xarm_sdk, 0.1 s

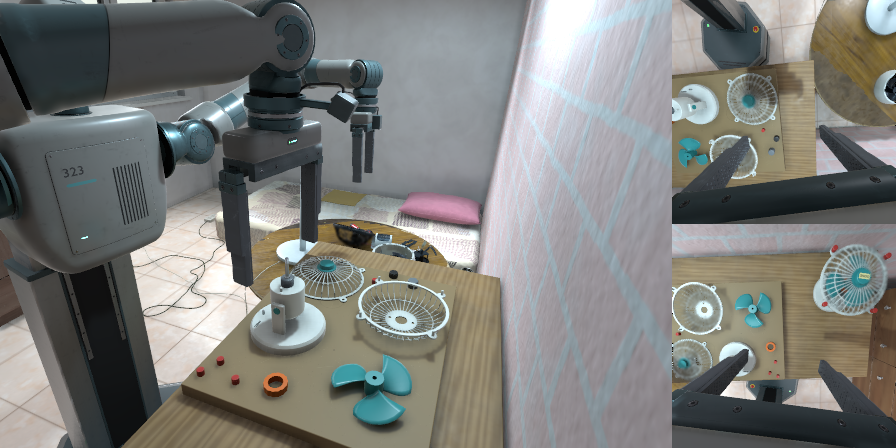R 596 -36 363, 0 0 -100, 0 -100 0, 128. L 423 546 301, 7 -7 -99, -24 97 -8, 128. Base. Camera 889 -386 611, -46 79 -41, 85 52 3
right.set_servo_cartesian([596.4, -35.5, 363.5, -180.0, 0.1, 0.0])
right.set_gripper_position(850)
left.set_servo_cartesian([422.8, 545.7, 301.0, -175.1, 3.2, -165.7])
left.set_gripper_position(850)
base.move(0.0, 0.0, 0.0)

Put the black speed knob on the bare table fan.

right.set_servo_cartesian([596.4, -35.6, 363.5, -180.1, 0.1, 0.0])
left.set_servo_cartesian([414.2, 562.1, 289.8, -173.1, 2.3, -163.6])
base.move(-0.1, -0.1, 0.0)
